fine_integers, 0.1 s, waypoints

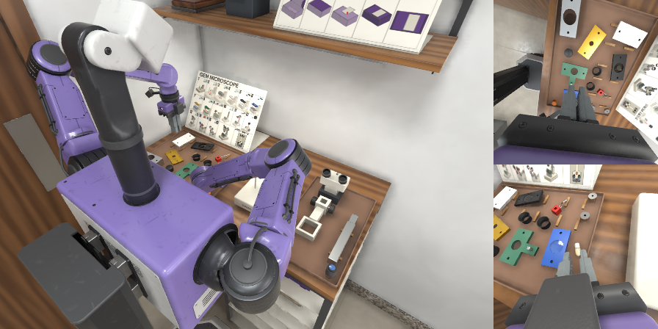R 453 189 56, 66 34 -67, 46 -89 0, 18. L 450 390 222, 0 0 -100, 100 8 0, 8. Base. Camera -131 -387 812, 62 46 -64, 59 -80 0
45256,18937,5610,-26248,-6343,-11740,1821,45004,39007,22215,21348,23032,3,771,0,0,0

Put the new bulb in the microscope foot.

47543,19879,3210,-26255,-6345,-11744,1821,44911,38939,22282,21262,22942,94,885,-5,0,1
